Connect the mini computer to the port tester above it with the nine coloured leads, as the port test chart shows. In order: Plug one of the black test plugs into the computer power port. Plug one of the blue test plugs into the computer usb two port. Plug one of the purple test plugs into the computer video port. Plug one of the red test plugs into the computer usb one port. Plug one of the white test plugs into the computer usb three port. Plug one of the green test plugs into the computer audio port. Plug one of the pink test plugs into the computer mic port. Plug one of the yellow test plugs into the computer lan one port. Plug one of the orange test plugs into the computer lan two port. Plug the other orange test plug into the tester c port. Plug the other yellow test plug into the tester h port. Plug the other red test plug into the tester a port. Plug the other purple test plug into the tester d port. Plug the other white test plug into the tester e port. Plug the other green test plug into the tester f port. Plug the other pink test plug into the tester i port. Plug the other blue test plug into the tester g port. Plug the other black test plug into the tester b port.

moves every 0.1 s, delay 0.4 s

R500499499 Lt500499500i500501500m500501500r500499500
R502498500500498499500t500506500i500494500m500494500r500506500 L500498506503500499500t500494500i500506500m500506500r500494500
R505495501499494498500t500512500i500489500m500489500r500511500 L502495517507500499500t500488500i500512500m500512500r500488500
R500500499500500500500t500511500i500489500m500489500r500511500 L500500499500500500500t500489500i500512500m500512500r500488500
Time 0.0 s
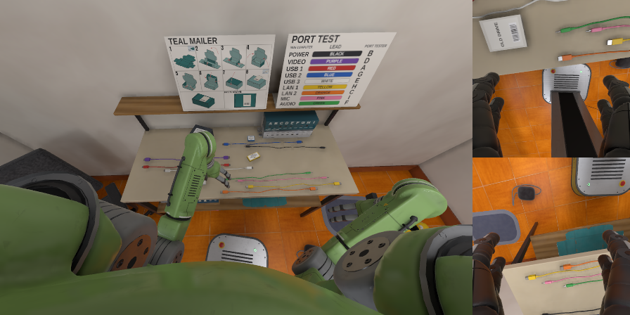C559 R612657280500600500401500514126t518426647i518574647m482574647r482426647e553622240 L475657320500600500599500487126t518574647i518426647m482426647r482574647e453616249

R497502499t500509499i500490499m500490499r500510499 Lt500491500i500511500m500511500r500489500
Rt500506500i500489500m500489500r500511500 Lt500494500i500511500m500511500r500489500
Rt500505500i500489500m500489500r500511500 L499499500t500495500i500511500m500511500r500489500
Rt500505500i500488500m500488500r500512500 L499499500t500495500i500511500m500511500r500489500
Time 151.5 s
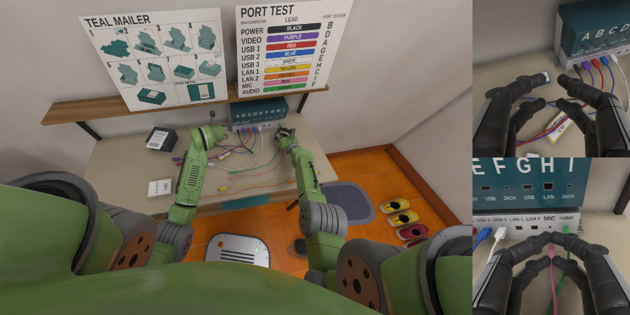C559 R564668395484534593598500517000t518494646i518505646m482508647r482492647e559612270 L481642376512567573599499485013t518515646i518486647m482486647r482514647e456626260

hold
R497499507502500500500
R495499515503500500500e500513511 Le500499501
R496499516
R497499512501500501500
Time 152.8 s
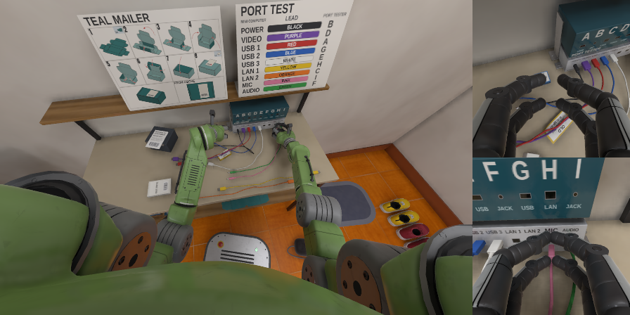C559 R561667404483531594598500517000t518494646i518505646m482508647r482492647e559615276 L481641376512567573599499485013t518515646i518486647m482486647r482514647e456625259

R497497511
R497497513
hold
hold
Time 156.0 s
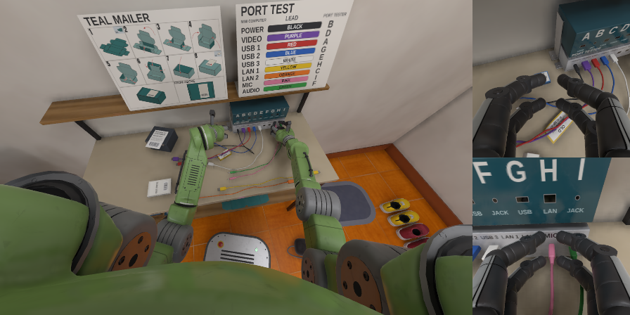C559 R561668407484532593599500517012t518486647i518514646m482515646r482485646e559614280 L481641376512567573599499485013t518515646i518486647m482486647r482514647e456625259

R503474479m500498500 L474496492503485501500
R500470475501498500500e497493471 L470497491504482502500
R493470478500496500500e497494475 L469497492504481503500e499502495
R483470483500493500500 L468497492503481502500
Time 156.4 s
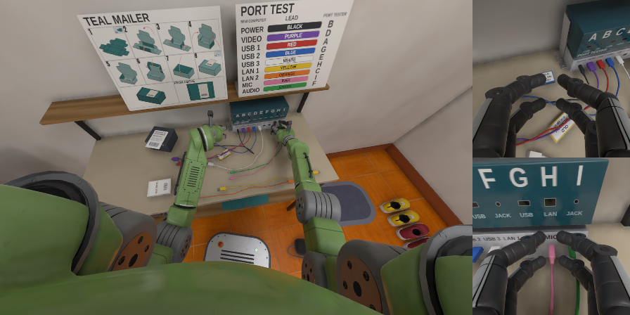C559 R561665406483532593598500517012t518486647i518514646m482517647r482485646e559614278 L478641375507566575600500491013t518515646i518486647m482486647r482514647e456625258

R472470487500488500500m500499500e497499486 L468496493503481502500
R464469488500485499500e496508488 L468498493503481503500e499498498
R462469486500483499500e497507491 L468496493504481503500
R460469483500482500500 L468495492504481502500
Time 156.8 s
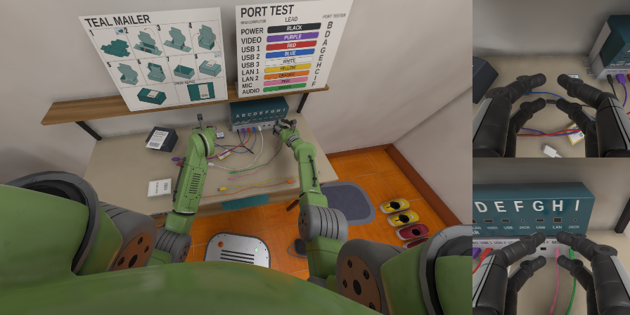C558 R559653397480531593598500521012t518486647i518514646m482515647r482485646e558612267 L464640372485562577598502517013t518515646i518486647m482486647r482514647e455627255

R459474479500481500500 L468497492503481502500
R459476477500481500500 L468496493503481502500
R460481475500481500500 L468497493503481502500
R461485473500480500500 L468496493504481503500
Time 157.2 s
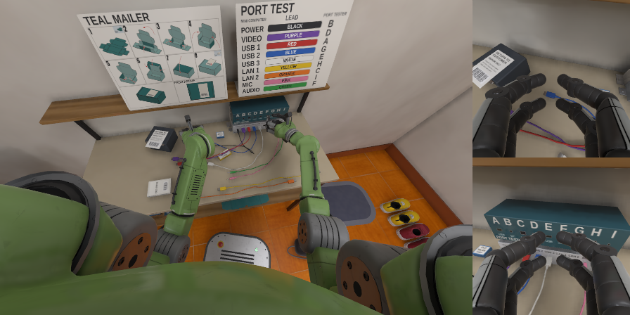C559 R546640392463532587592499539013t518486647i518514646m482514647r482485646e556611261 L451637369465558573591503541013t518515646i518485647m482486647r482515647e455626253

R463489471500479500500 L467496493504481503500
R465491469500480500500 L469496494503482502500
R467495466500480500500 L471497494502483502500
R469500464499480500500 L476498494502486502500
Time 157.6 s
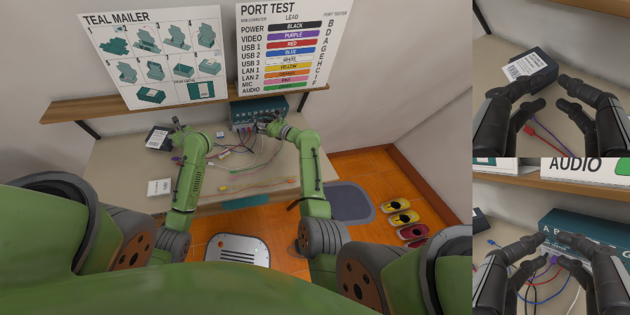C559 R526629380439533572576499565013t518486647i518514646m482514647r482485646e555608259 L435636366442553562574502567013t518515646i518485647m482486647r482515647e455626255

R472504464499480500500 L482498495502489501500
R474508462500480500500 L489498497502493501500
R477512461500480501500
R480515460500480501500
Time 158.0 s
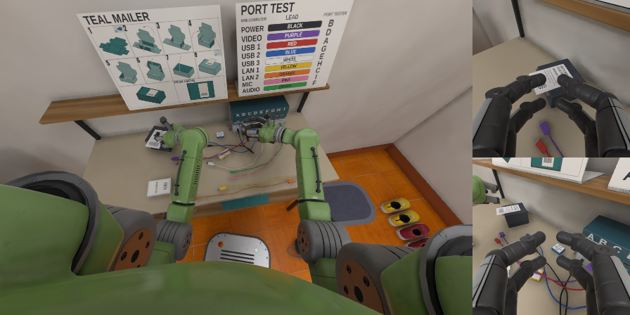C559 R510627366421533552555499584013t518486647i518514646m482514647r482485646e554607257 L421634363426548547554501584013t518515646i518486647m482486647r482515647e456626260

R482519459500480500500
R484524459500480500500
R487528459499480500500
R490530461499481500500 L500499499
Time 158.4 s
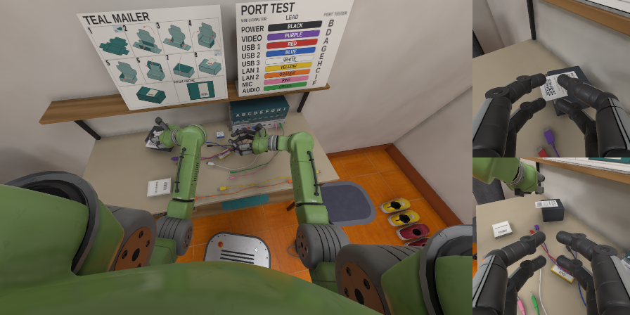C559 R499631349410534528529499596013t518486647i518514646m482514647r482485646e553608255 L417634362422547542547500588013t518515646i518486647m482486647r482515647e456626263

R493529465500483500500
R495525471500486500500
R497520478500489500500
R498512486500493500500
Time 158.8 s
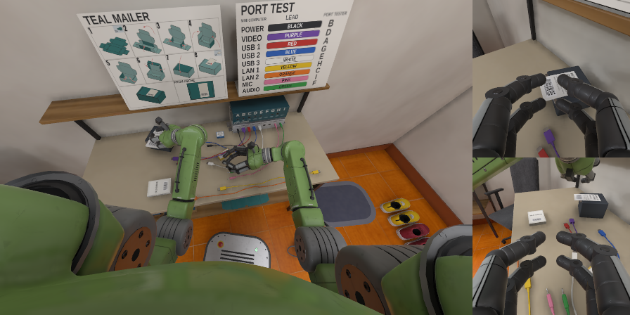C559 R493642331406534502502500600013t518486647i518514646m482514647r482485646e552610254 L417634362422547542547500588013t518515646i518486647m482486647r482515647e456626263

hold
hold
hold
R501512499e500498504 Le500493499
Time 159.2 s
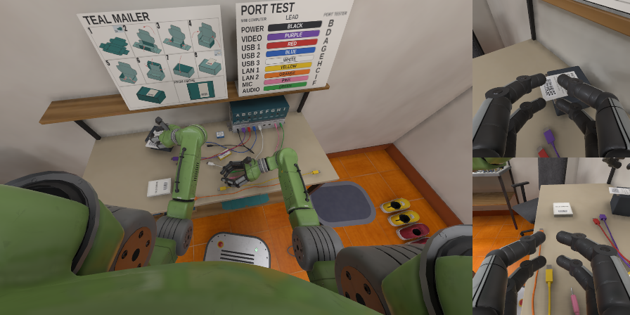C559 R491652320407534484483500599013t518486647i518514646m482514647r482485646e552613255 L417634362422547542547500588013t518515646i518486647m482486647r482515647e456626263

R502525498e500504507 Le500492499
R503532499
R503536499500500500500
R502530499
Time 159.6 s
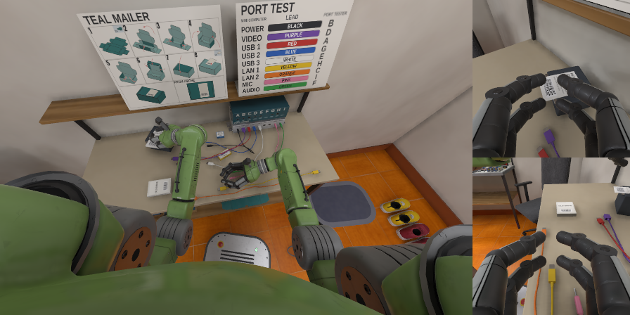C559 R491654319408534483482500598013t518486647i518514646m482514647r482485646e552613255 L417634362422547542547500588013t518515646i518486647m482486647r482515647e456626263

R501522499
R500513499
R500508499
R498505498
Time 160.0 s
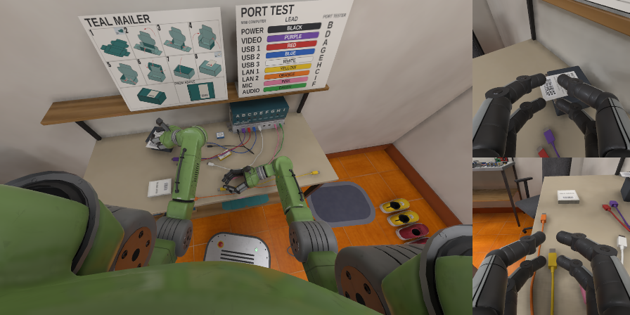C559 R492670319408534482481500598013t518486647i518514646m482514647r482485646e552618258 L417635362422547542547500588013t518515646i518486647m482486647r482515647e456625262

R496502498
hold
hold
Rr500501500
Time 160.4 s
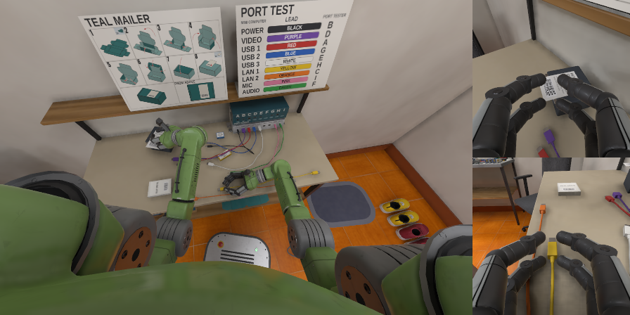C559 R492675319408534482481500598013t518486647i518514646m482514647r482485646e552620260 L417635362422547542547500588013t518515646i518486647m482486647r482515647e456625262

hold
Rt500504500i500498500m500497500r500502500
Rt500506500i500495500m500495500r500505500
Rt500506500m500495500
Rt500506500i500495500m500494500r500505500
Rt500506500i500495500m500494500r500505500
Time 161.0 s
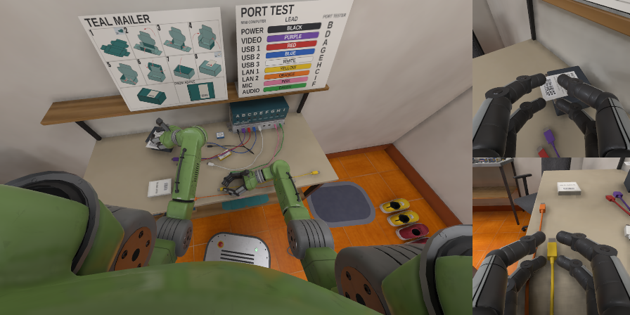C559 R491675319408534482481500598012t518486647i518514646m482514647r482485646e551620260 L417635362422547542547500588013t518515646i518486647m482486647r482515647e456625262

Rt500506499i500495500m500494499r500505500
Rt500506500i500495500m500498499r500501500
Rt500505499i500493499
Ri500492499r500500499
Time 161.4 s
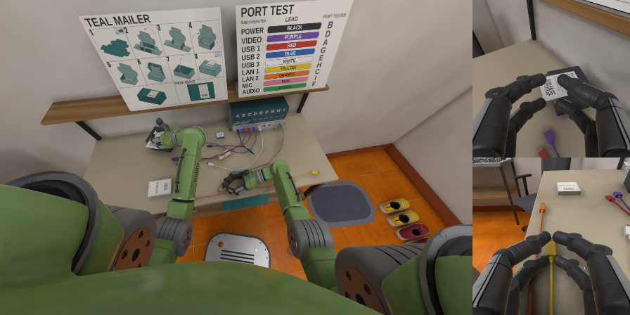C559 R491675319408534483481500598000t518494647i518509647m482510647r482490647e552620260 L417635362422547542547500588013t518515646i518486647m482486647r482515647e456625262

Ri500495498m500496499r500503499
Rt500512494i500485492m500485494r500514494
Rt500522487i500471482m500471484r500528485
Rt500531479i500459469m500460471r500540472
Rt500532477i500457466m500458467r500542468
